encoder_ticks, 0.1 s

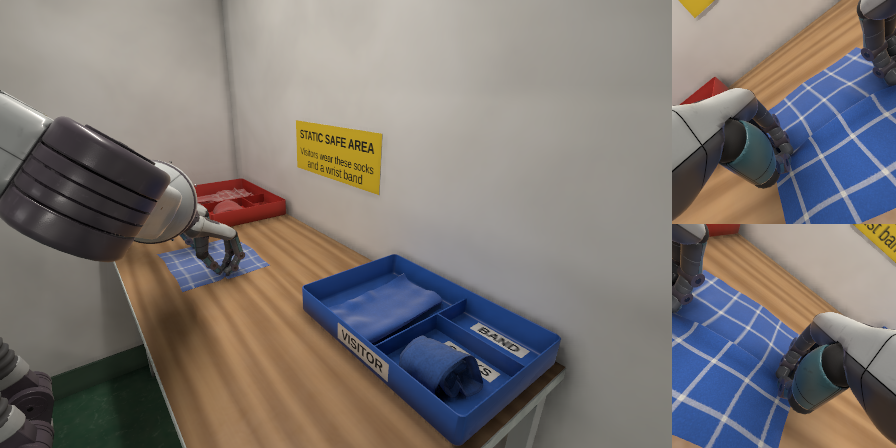R joints 60 47 -94 118 14 -68 85, 529 -109 18, 1 0 -100, 100 7 1, 0, tips 22 55 147, 29 70 152, 6 71 151. L joints 21 33 -46 118 5 -77 51, 524 90 18, 1 0 -100, -100 4 -1, 0, tips 22 -56 148, 30 -69 152, 6 -69 151. Torso joints 569. Base. Camera 273 -976 477, 55 75 -36, 81 -59 1
2736,2588,975,3386,2211,1279,3013,0,22,55,147,29,70,152,6,71,151,2282,2427,1530,3387,2104,1171,2630,0,22,-56,148,30,-69,152,6,-69,151,569,0,0,2048

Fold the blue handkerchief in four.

2733,2586,974,3382,2208,1280,3014,0,24,63,145,29,61,149,6,70,152,2280,2427,1530,3383,2103,1175,2630,0,23,-59,147,29,-63,150,6,-69,152,569,0,0,2048
